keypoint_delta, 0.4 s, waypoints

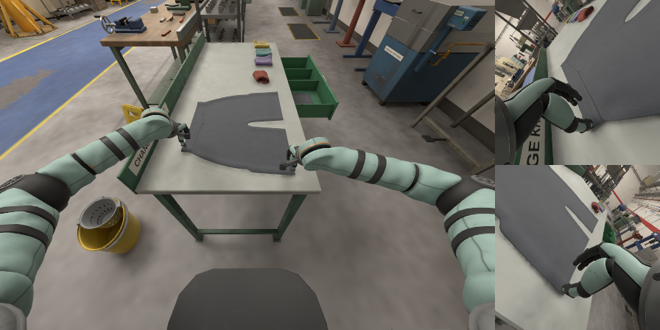R 162 484 383, 0 100 5, 0 -5 100, 40, tips 13 13 105, 18 66 105, 3 66 105. L -257 483 502, 0 100 5, 0 5 -100, 39, tips 12 -13 104, 18 -65 105, 3 -65 105. Base. Head 0 45. Camera 748, 0 79 61, 100 0 0

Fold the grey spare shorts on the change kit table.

R499547502499500496499499505t500500500i500501500m500500500 L502546501500501497500500506t500500500i500500500m500500500 B500500500
